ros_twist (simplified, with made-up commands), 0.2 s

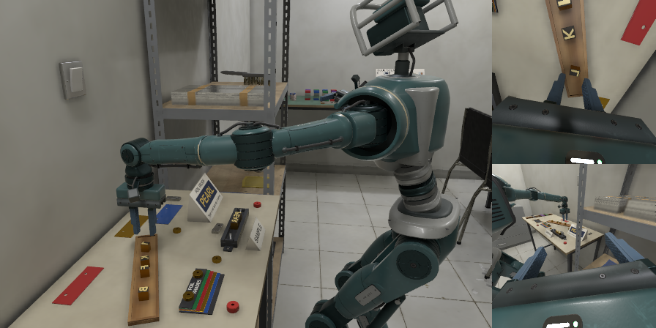R 331 -311 286, 30 95 -7, 93 -28 26, 110. L 503 551 69, 1 -1 -100, 91 42 1, 32. Base. Camera -199 1143 534, 52 -79 -31, -84 -55 -1

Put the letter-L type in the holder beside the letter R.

right_twist: {linear: {x: 0.000, y: 0.000, z: 0.000}, angular: {x: 0.00, y: 0.00, z: 0.00}}
right_gripper: {position: 0.110}
left_twist: {linear: {x: 0.003, y: -0.001, z: 0.004}, angular: {x: -0.01, y: 0.02, z: 0.00}}
left_gripper: {position: 0.032}
cmd_vel: {linear: {x: 0.000, y: 0.000}, angular: {z: 0.00}}
